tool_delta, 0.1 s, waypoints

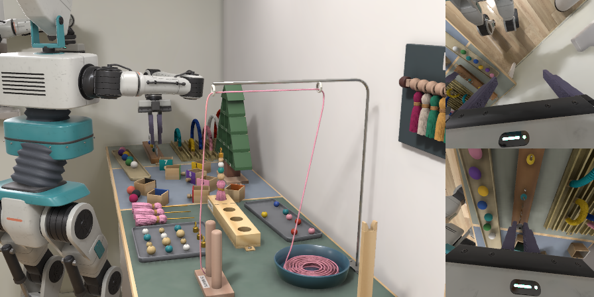R -266 473 2090, 5 98 -21, 97 0 25, 17. L -628 259 2208, 0 100 0, -94 0 35, 128. Base. Camera 548, 0 23 97, 100 0 0

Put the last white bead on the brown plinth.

R506499498500501500495 L500500500 B501500500
